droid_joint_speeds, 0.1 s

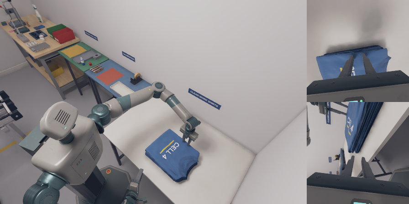R joints 29 31 -66 122 -109 42 57, 366 120 89, -8 92 -39, 4 -39 -92, 28. L joints 85 60 -98 92 -93 77 -82, 609 446 108, 0 0 -100, 91 -42 0, 35. Torso joints 755. Base. Camera 586 -242 1276, -23 63 -74, 94 34 0

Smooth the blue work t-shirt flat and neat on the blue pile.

[0.00, 0.00, 0.00, 0.00, 0.00, 0.00, 0.00, 0.78, -0.10, -0.04, 0.01, -0.06, -0.04, -0.07, 0.00, 0.73, -0.001, 0.000, 0.000, 0.00]
